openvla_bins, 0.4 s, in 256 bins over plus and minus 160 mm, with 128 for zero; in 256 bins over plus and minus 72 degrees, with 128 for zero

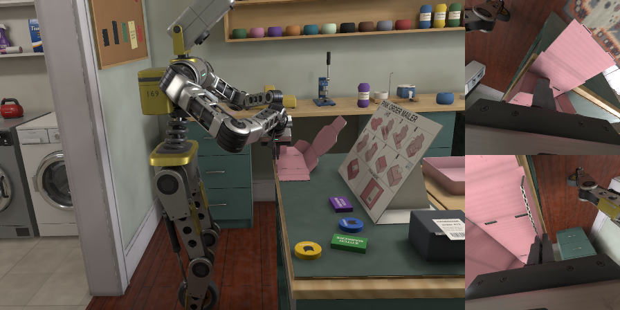R 168 3 1517, 8 72 68, -100 3 7, 3. L 209 -45 1666, 14 99 -9, 95 -10 31, 0. Base. Camera 1375, -5 -95 -30

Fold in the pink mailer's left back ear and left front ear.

128 128 128 128 128 128 0 122 138 94 139 125 139 0 128 128 128
